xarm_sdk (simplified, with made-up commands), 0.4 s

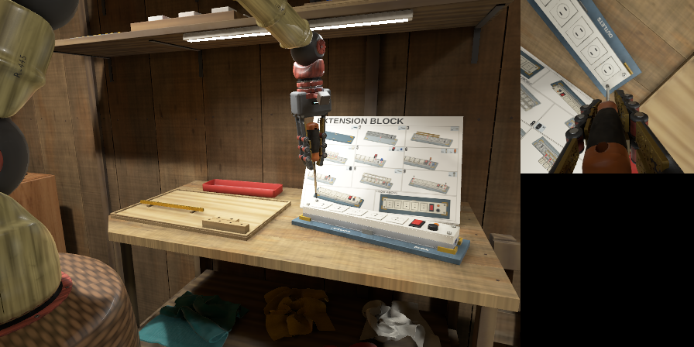R 735 -43 965, 11 -1 -99, -83 54 -10, 27. Base. Camera -48 -530 1130, 74 64 -21, 65 -76 -2
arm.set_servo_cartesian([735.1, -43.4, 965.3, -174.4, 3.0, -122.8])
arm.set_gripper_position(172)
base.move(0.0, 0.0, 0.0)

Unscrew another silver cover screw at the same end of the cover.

arm.set_servo_cartesian([735.8, -46.7, 964.4, -179.0, 6.4, -176.3])
arm.set_gripper_position(0)
base.move(0.0, -0.1, 0.0)
